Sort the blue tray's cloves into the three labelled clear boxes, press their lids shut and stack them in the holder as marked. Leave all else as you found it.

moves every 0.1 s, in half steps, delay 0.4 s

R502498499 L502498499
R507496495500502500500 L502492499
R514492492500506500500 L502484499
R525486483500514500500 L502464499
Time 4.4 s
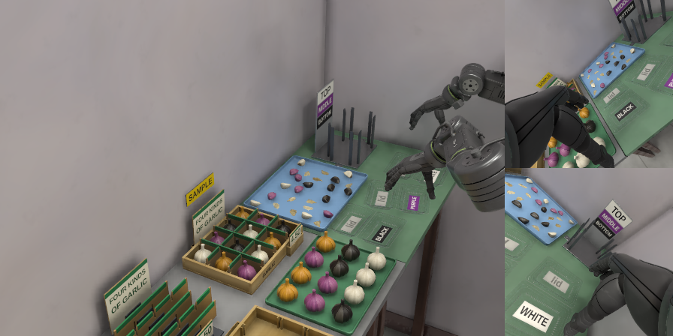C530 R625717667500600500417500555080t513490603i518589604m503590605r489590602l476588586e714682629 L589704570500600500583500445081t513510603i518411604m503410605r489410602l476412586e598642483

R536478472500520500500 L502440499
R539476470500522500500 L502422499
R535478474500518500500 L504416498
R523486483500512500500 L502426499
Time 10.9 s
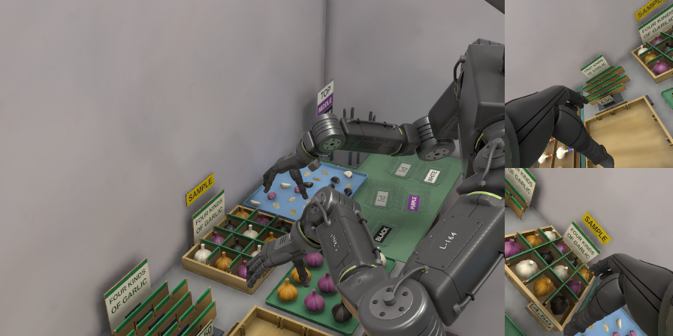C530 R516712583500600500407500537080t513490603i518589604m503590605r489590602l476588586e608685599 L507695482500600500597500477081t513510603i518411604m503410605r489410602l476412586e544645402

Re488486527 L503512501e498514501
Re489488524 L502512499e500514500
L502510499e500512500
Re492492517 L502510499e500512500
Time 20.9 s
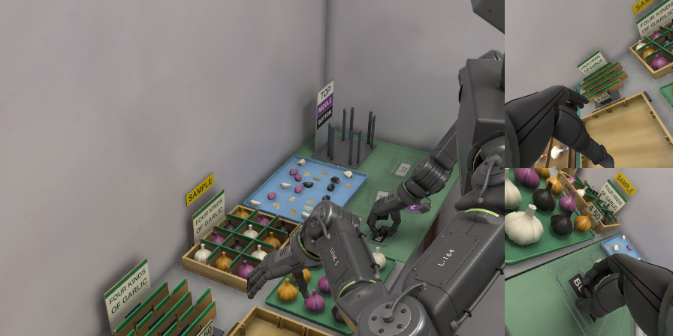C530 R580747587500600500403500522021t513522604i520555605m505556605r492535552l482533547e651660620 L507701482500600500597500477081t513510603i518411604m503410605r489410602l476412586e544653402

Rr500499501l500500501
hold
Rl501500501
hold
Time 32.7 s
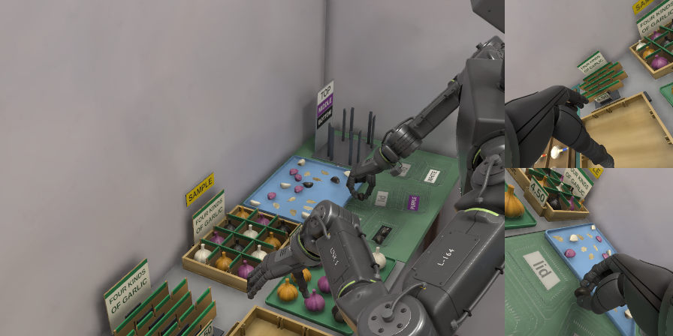C530 R571738615499600502405498530013t512526605i520551606m506551605r492535551l482533546e648647626 L507701482500600500597500477081t513510603i518411604m503410605r489410602l476412586e544653402

R523546466t500502500i500499500m500499500
R511544485498498501500t500499500i500501500m500501500e505536481
R505530496t500499500i500502500m500502500
R502514499t500498500i500502500m500502500
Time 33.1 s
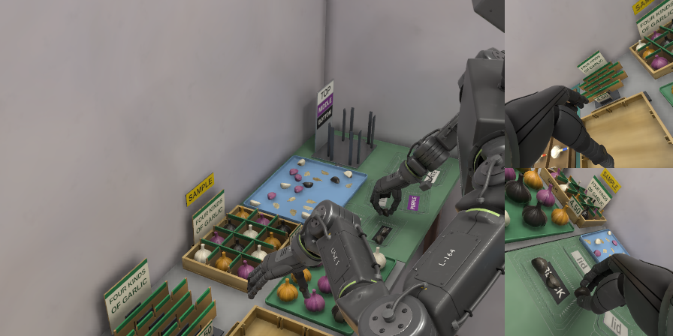C530 R583740598500600501403500523013t512526605i520551606m506551605r492535551l482533546e660650618 L508701482500600500597500477081t513510603i518411604m503410605r489410602l476412586e544653402

Rt500498500i500503500m500503500
Rt500495500i500506500m500505500r500500501l500500501
Ri500505500m500504500r500500502
Rt500496499l500499502
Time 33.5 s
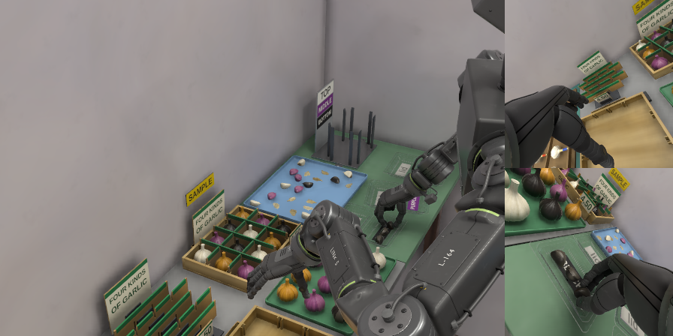C530 R585747596500600500402500522016t512524605i520552606m506553605r492535551l482533546e662657614 L507701482500600500597500477081t513510603i518411604m503410605r489410602l476412586e544653402

Rl500499502
Rt500500499r499500502l500500501
R503500501t500501500l500500501
Rt500502501l500500501
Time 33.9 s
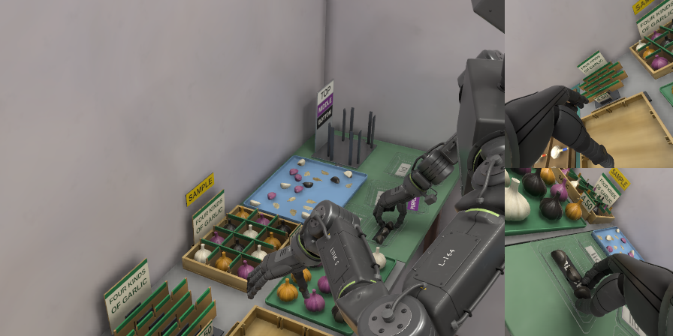C530 R585747596500600500402500522025t512520605i520557606m506557605r492535552l482533547e662657614 L507702482500600500597500477081t513510603i518411604m503410605r489410602l476412586e544653402

Rr500500501
Rt500501500i500499500
hold
Rr500499501
R500492500500498500500t500501500
R500480500500496500500
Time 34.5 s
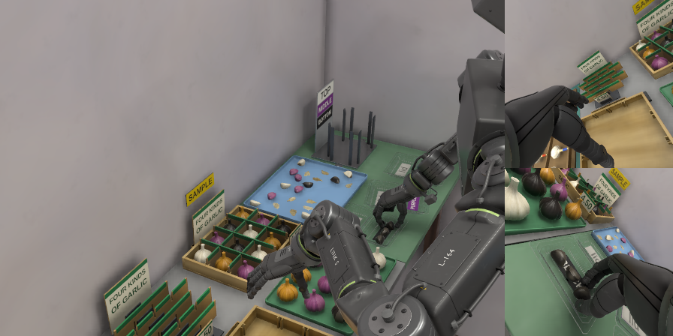C530 R585747596500600500402500522025t512520605i520558606m506558606r491535554l482532549e662657614 L508701482500600500597500477081t513510603i518411604m503410605r489410602l476412586e544653402

R498468505500492500500t500495500i500506500m500505500
R494464516500486500500t500494500i500507500m500506500
R489466526500482500500e487456525
R488468533500480500500e523486488
R477476558501474502500e519496488
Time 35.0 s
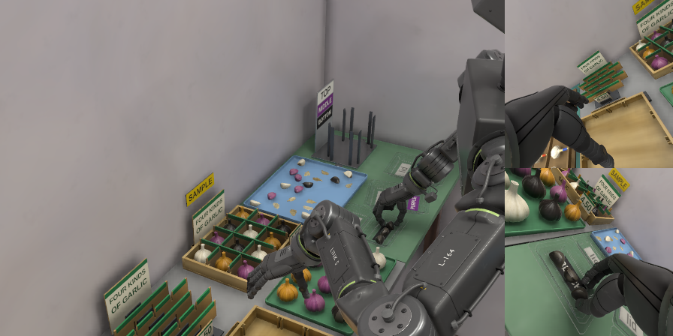C530 R585746596500600500402500521023t513521605i520557606m506558606r491534555l482532550e662655615 L507702482500600500597500477081t513510603i518411604m503410605r489410602l476412586e544653402

R466486584499466503500e486488513
R460492591500466504500e453474537
R462496579500472504500e447472540
R470496563501478502500e453474533
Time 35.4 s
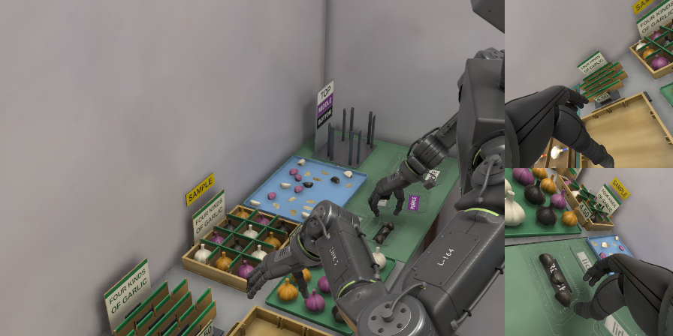C530 R583740601501600500401501510035t512516605i520564606m506564606r491534555l482532550e661649619 L507702483500600500597500477081t513510603i518411604m503410605r489410602l476412586e544653402

R477498553501482502500e453478529
R479498557501482502500e464496518
R473498575503476501500e486536497
R462498590501468502500e489572485
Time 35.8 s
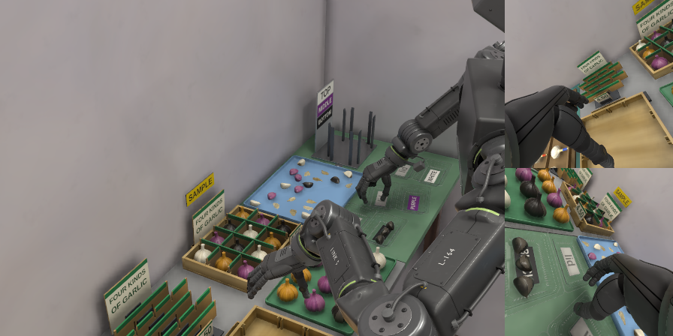C530 R577739615499600499400499491036t512515605i520564606m506564606r491534555l482532550e656645622 L507702483500600500597500477081t513510603i518411604m503410605r489410602l476412586e544653402

R453498603498462505500e468588485
R449498609498458505500e434586493
R448498607500460504500
R451498599500462504500
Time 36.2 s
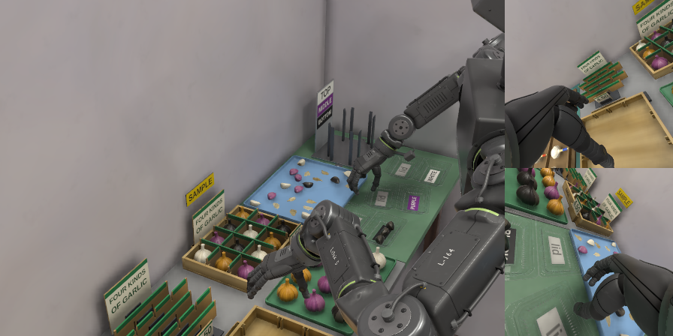C530 R572739628499600500402499479036t512515605i520564606m506564606r491534555l482532550e650645626 L508701482500600500597500477081t513510603i518411604m503410605r489410602l476412586e544652402

R461496577501470502500
R472496556501478502500
R485496530
R495498513
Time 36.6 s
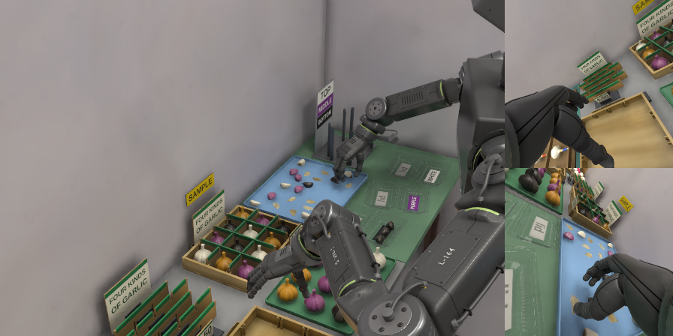C530 R564740647497600498410496456036t512515605i520564606m506564606r491534555l482532550e641660624 L508701483500600500597500477081t513510603i518411604m503410605r489410602l476412586e544652402

R502498504502498499500
hold
hold
R497506493t500503500i500497500m500498500
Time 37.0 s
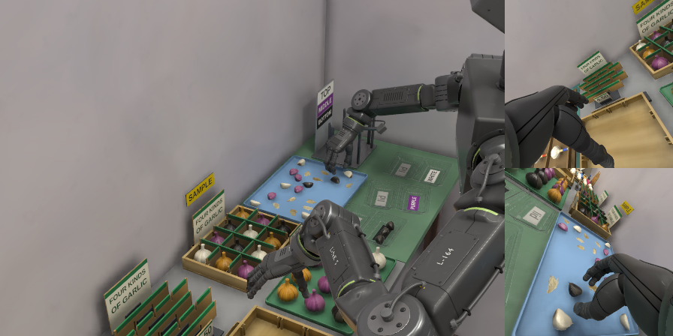C530 R559739656496600497416495445036t512515605i520564606m506564606r491534555l482532550e625667623 L507702483500600500597500477081t513510603i518411604m503410605r489410602l476412586e544652402

R495516487t500502500i500498500m500499500
R496528484t501506499i499496499m500497499r500500499l501501499
R498534486t500502500i500497500m500497500r500500501l501500501
R498532490t500504500i500494500m500495500r500500501
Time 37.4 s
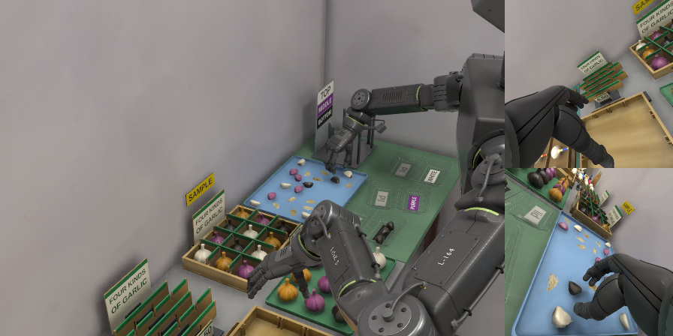C530 R559739656496600498417496445036t512515605i520564606m506564606r491534555l482532550e624667623 L508701482500600500597500477081t513510603i518411604m503410605r489410602l476412586e544652402

R499524494t500503500m500495500r500500501l500500501
R500514496t500504500i500494500m500495500
R502506499t500504500i500494500m500495500
Rt500504500i500494500m500495500
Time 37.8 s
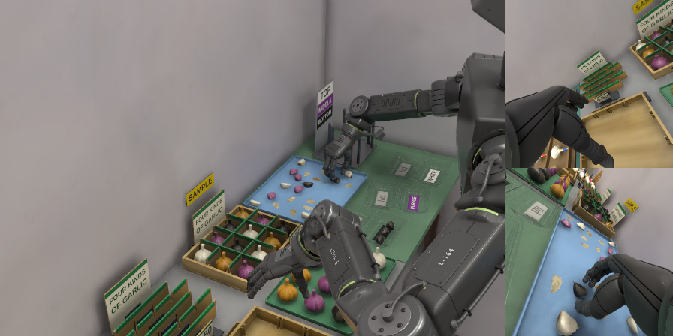C530 R558744654496600498417496445028t513520604i520560605m506561605r492534555l482533550e623670622 L508701482500600500597500477081t513510603i518411604m503410605r489410602l476412586e544652402

Ri500494500m500495500
R501502497t500499500m500494500
Rt500504499i499497499m499498499r500500499l500500499
Rt500506499r500500497l500500498
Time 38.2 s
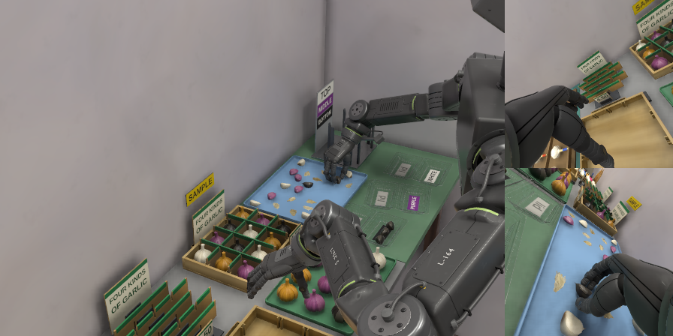C530 R558747654496600498417496445018t513523604i520553606m506554605r492534556l482533550e621672621 L508701482500600500597500477081t513510603i518411604m503410605r489410602l476412586e544652402

hold
Rt500507499i500497499m500498499l501500498
Rr500500498l501500498
R502490499500504500500
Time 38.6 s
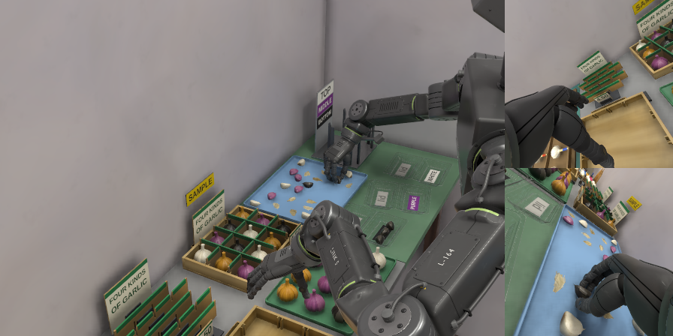C530 R558747654496600498417496445016t513522605i520550606m505552606r492534556l482533550e621672621 L507702482500600500597500477081t513510603i518411604m503410605r489410602l476412586e544652402

R503478497500508500500
R509458485500518500500
R517446464500526500500r500501499l500501499
R527456432500530500500e604426521
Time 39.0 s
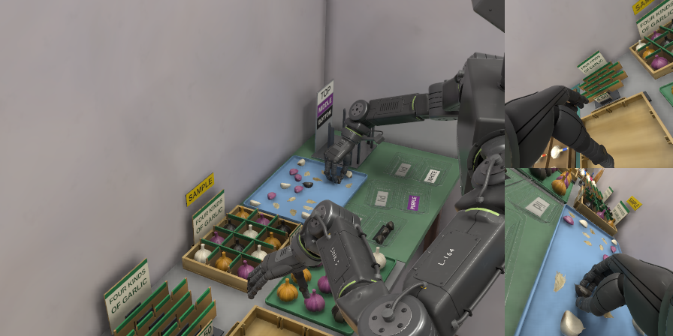C530 R558747654497600498417496445015t513523605i520550606m505552605r492533553l482533547e621672621 L508701482500600500597500477081t513510603i518411604m503410605r489410602l476412586e544652402

R536474402499534498500e597416518
R542490384499534498500e576410515
R541496382499534498500e547402519
R533498403498526501500e516412522
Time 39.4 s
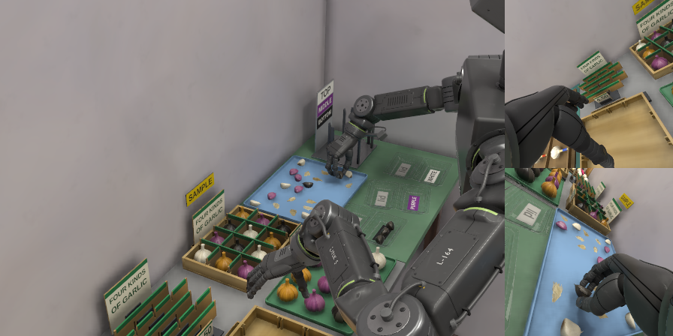C530 R560740651497600499411497455015t513524605i521550606m505552605r492534552l482533546e630667623 L507701483500600500597500477081t513510603i518411604m503410605r489410602l476412586e544652402

R527498430498520501500e490430522
R519500448498514501500e477448518
R517500454497510499500e500482504
R517498454497510499500e534520483
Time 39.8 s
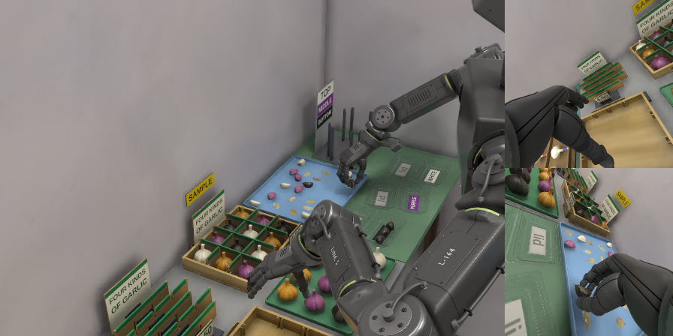C530 R566738633498600501403499474015t513524605i521550606m505552605r492534551l482534546e645651626 L508701482500600500597500477081t513510603i518411604m503410605r489410602l476412586e544652402

R519498453497512499500e577560456
R527498432500520500500e612602415
R537500408502528499500e625626375
R541498391502534499500
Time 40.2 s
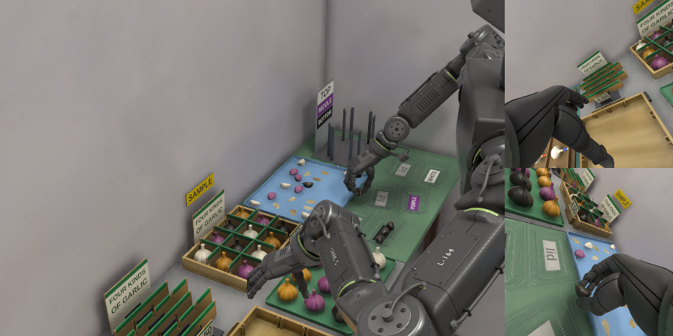C530 R569739623498600499402498482015t513524605i521550606m505552605r492534551l482534546e642641629 L507702483500600500597500477081t513510603i518411604m503410605r489410602l476412586e544653402

R541500391502536499500
R534512407502536499500
R526528428501534497500t501504499i499497499m500498500
R514536457501526497500t500501500i500499500m500499500
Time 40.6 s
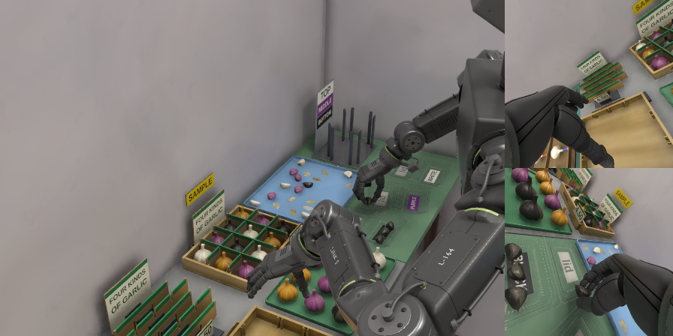C530 R575739610499600499400499495015t513524605i521550606m505552605r492534551l482534546e660656616 L508701483500600500597500477081t513510603i518411604m503410605r489410602l476412586e544653402

R508534477499518498500t500499500i500501500m500501500
R503522492500510500500t500499500i500502500
R502510499t500498500i500502500m500502500
Rt500497500i500503500m500503500
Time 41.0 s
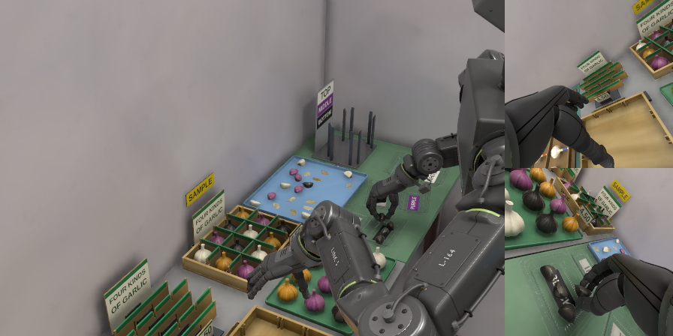C530 R580741595500600500401500516015t513524605i520550606m505552606r492534551l482534546e673673589 L508701482500600500597500477081t513510603i518411604m503410605r489410602l476412586e544653402

Ri500506500m500504500r500500501l500500501
Rr500500502
hold
R503490501500504500500r500500501
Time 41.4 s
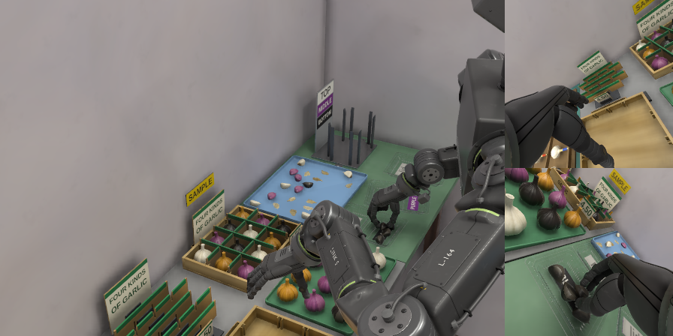C530 R580745593500600500402500522018t513522605i521552606m505554606r492534551l482534546e673678581 L507701482500600500597500477081t513510603i518411604m503410605r489410602l476412586e544653402

R501478502500508500500
R489466515500518500500t500495500i500506500m500506500r500500501l500500501
R475464533501530502500r500500502
R456470556501540502500l500500501
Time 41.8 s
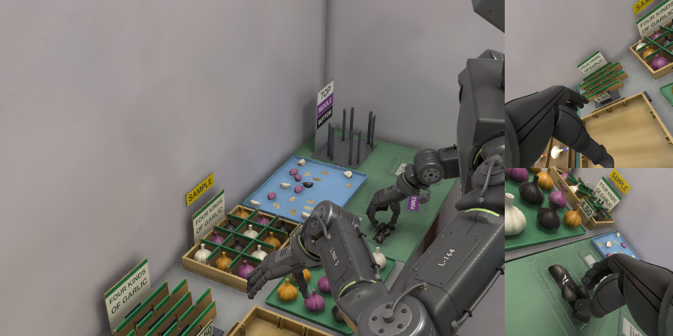C530 R580745593500600500402500522024t513520605i521558606m505557605r492534553l482534547e673678581 L508702482500600500597500477081t513510603i518411604m503410605r489410602l476412586e544653402

R443484570503544501500l500500501
R436494579503546501500m500501500r500500501l500500501
R433498583503546501500i499500500
R434498585503548501500
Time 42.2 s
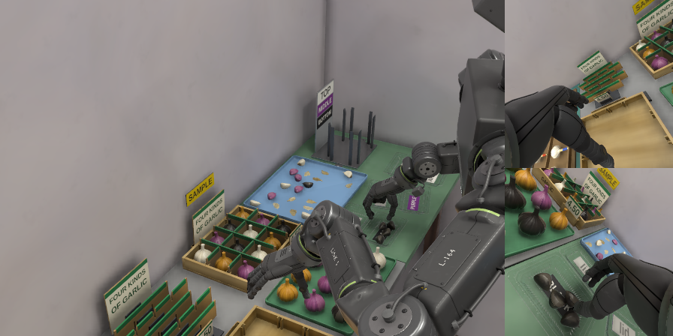C530 R578740597500600500406499534033t512516605i521563606m505562605r492534554l482534548e673680578 L508701482500600500597500477081t513510603i518411604m503410605r489410602l476412586e544653402

R434498585503548501500l501499501
R431498584503548501500
R431498584503546501500
R431498584503546503500
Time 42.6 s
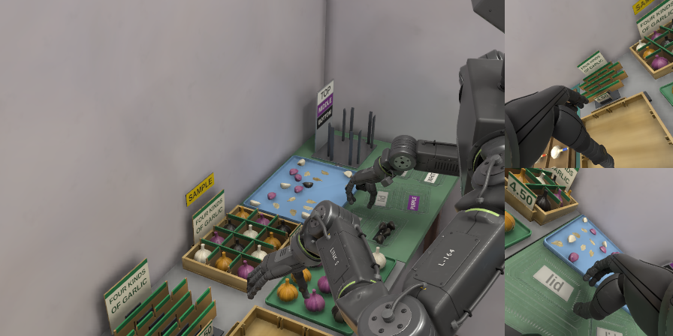C530 R566739611499600501419499559036t512515605i520564606m505563606r492534555l482534549e660692575 L507702482500600500597500477081t513510603i518411604m503410605r489410602l476412586e544653402

R432500585503548503500
R432500585503548503500
R435500582503546501500
R446502567503538501500
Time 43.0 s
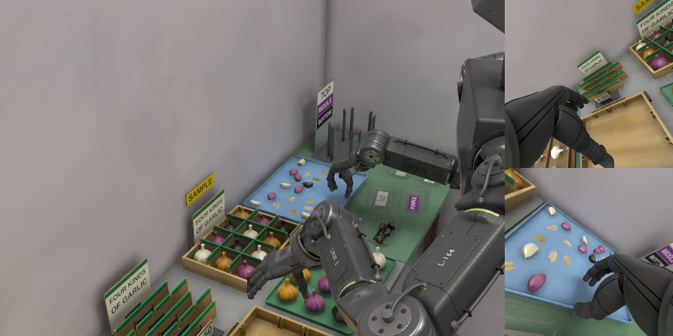C530 R554738626500600502439498579036t512515605i520564606m505564606r492534555l482533550e640700576 L507702482500600500597500477081t513510603i518411604m503410605r489410602l476412586e544653402

R459502548503528501500
R478500529503516501500
hold
hold
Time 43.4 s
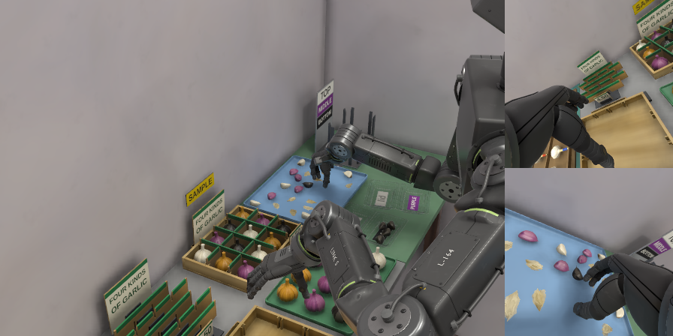C530 R543739641499600503464497593036t512515605i520564606m505564606r492534555l482533550e619703579 L507702482500600500597500477081t513510603i518411604m503410605r489410602l476412586e544653402

hold
hold
R495508504t500502500i500498500m500498500
R489518509500502500500m500499500
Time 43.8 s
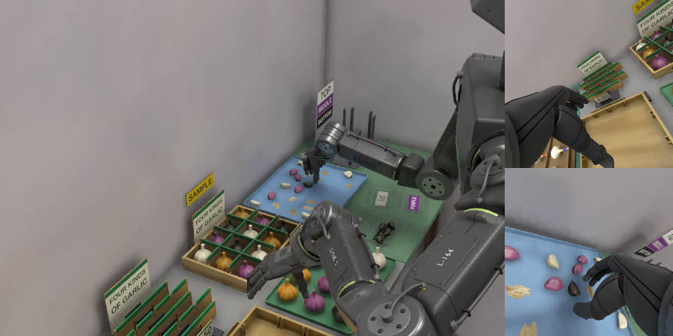C530 R538739646499600504473496596036t512515605i520564606m505564606r492534555l482533550e610701581 L507702482500600500597500477081t513510603i518411604m503410605r489410602l476412586e544653402

R486528513t500506499i500496499m500497499r500500499l500500499
R487534510t500503500i500497500m500497500r500499500l500500501
R493534505t500505500i500494500m500495500
R497526503t500504500m500495500r500500501l500500501
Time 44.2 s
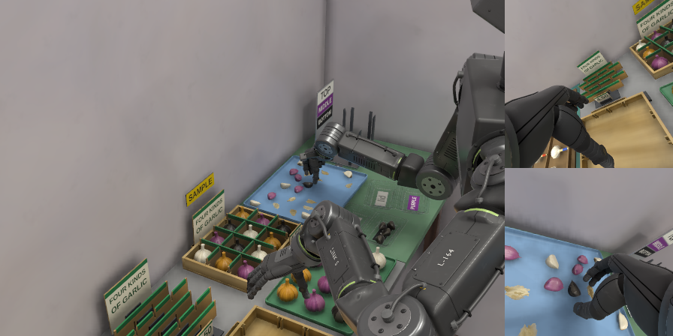C530 R538740646499600504473496596034t513516605i520563606m505563606r492534555l482533550e609701581 L508702482500600500597500477081t513510603i518411604m503410605r489410602l476412586e544653402

R502516499t500505500i500494500m500495500
R502508499t500505500i500494500m500495500
Ri500494500m500495500
Rt500505500m500495500
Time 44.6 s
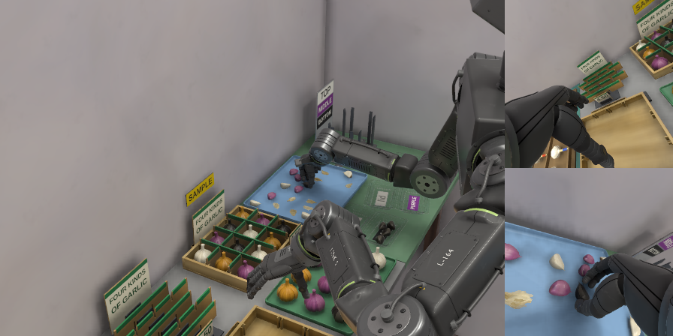C530 R536746648499600504474496596025t513521605i520558606m505559605r492533555l482533550e606701582 L507702482500600500597500477081t513510603i518411604m503410605r489410602l476412586e544653402

Rt500503500i500500499m500495500
Rt501503499i500497499m500499499
Rt501506498i500496499m500498499r500500498l500500498
hold
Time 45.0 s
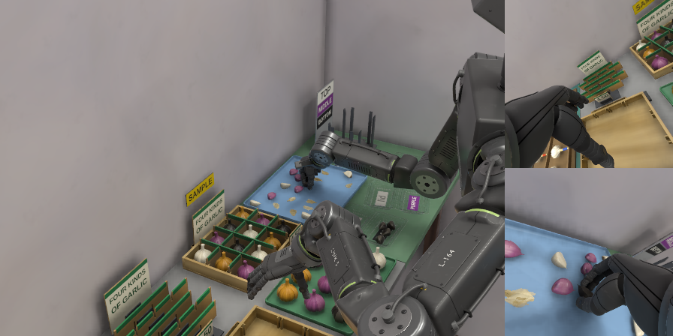C530 R536747648499600504474496596015t512524605i520551606m505553605r492534556l482533550e606700582 L508701482500600500597500477081t513510603i518411604m503410605r489410602l476412586e544652402

Rt501507498r500500497
R503502501l500500498
R503490501500496500500e510498509
R506474498500490500500t501506499m500497499r500500498l500501498
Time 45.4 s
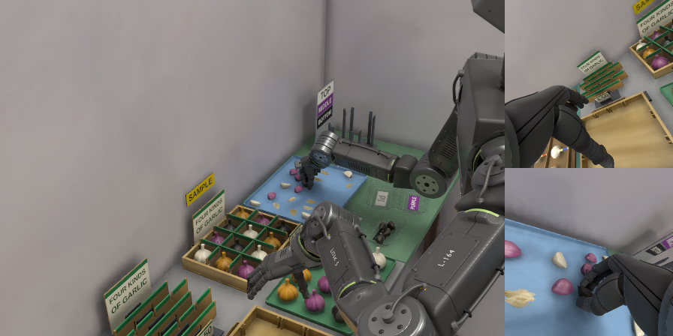C530 R535747648499600504474496596014t512524605i520550605m505552605r492534555l482533549e606700582 L508702482500600500597500477081t513510603i518411604m503410605r489410602l476412586e544653402

R516456480500478500500
R530448459500468500500
R548460429499460498500
R562478406497456499500
